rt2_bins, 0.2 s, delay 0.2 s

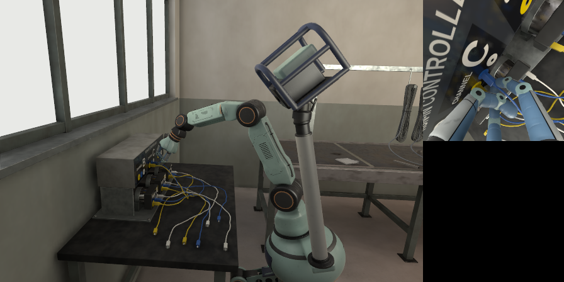R 590 -195 170, 55 1 -83, -83 0 -55, 17, tips 0 28 102, 7 9 146, -8 7 147. Base. Camera 253 1047 599, 5 -97 -24, -100 -6 3

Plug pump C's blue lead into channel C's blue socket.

0 125 128 127 128 143 127 218 128 128 129 125 120 122 131 121 123 128 128 128
